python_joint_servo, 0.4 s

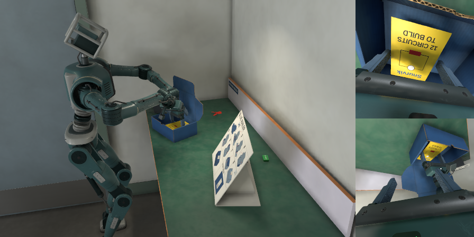R joints 91 70 -93 110 106 -46 -24, 495 -212 227, 38 59 -71, -85 53 -1, 93. L joints 82 5 -101 69 81 -75 92, 517 -13 57, 10 3 -99, -42 91 -2, 110. Torso joints 409. Base. Camera 289 -1830 944, 11 90 -42, 99 -15 -6
right.servo_j([1.588, 1.220, -1.620, 1.923, 1.853, -0.806, -0.428])
right.gripper.move(0.093)
left.servo_j([1.433, 0.086, -1.771, 1.204, 1.410, -1.312, 1.604])
left.gripper.move(0.110)
torso.move(0.409)
base.move(0.000, 0.000, 0.000)

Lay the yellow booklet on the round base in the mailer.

right.servo_j([1.588, 1.219, -1.620, 1.922, 1.854, -0.807, -0.428])
left.servo_j([1.527, 0.106, -1.700, 1.294, 1.468, -1.441, 1.642])
